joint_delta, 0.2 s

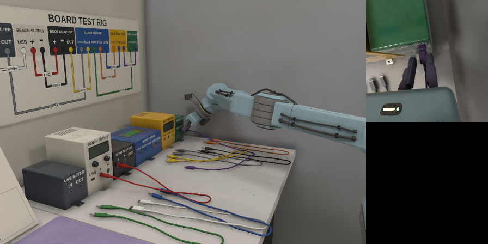R joints 14 86 -81 38 -42 -73 -41, 813 -360 55, 70 0 -72, 1 -100 0, 22. Torso joints 463. Base. Camera 279 797 393, 42 -88 -24, -90 -43 0

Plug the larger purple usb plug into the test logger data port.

R498496504510504497493508 B500500500
